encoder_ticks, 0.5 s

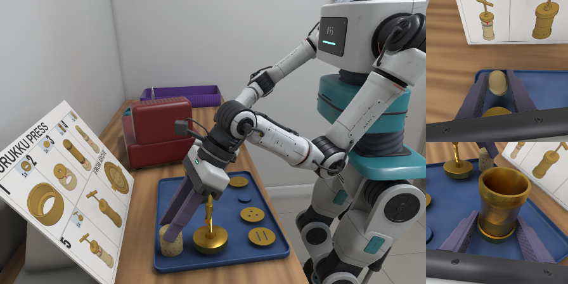R joints 53 7 -81 72 -127 24 0, 533 202 24, 36 77 -53, 90 -43 -1, 69. L joints 28 -3 26 99 -9 -89 168, 580 409 66, 54 17 -82, 30 -95 0, 38. Torso joints 372. Base. Camera 477 911 461, 1 -92 -38, -100 0 -3
2647,2124,1129,2868,606,2323,2053,69,2368,2016,2339,3178,1946,1036,3965,38,372,0,0,2048

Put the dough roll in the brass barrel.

2646,2123,1129,2866,604,2323,2054,59,2396,2028,2311,3182,1942,992,3975,38,374,0,0,2048
